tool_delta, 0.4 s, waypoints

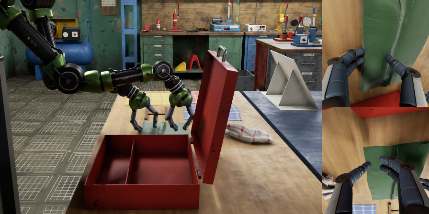R 75 473 1419, 0 100 0, -100 0 2, 18, tips 0 -18 145, 12 17 147, -12 17 147. L -60 515 1550, 28 96 0, 96 -28 -2, 47, tips 0 31 147, 12 -33 147, -12 -33 148. Base. Camera 545, 0 27 96, 100 0 0

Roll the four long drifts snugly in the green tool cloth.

R500500500500500500501t500500500i500500500m500500500 L499505489507500500550t500527499i500476499m500476499 B500500500
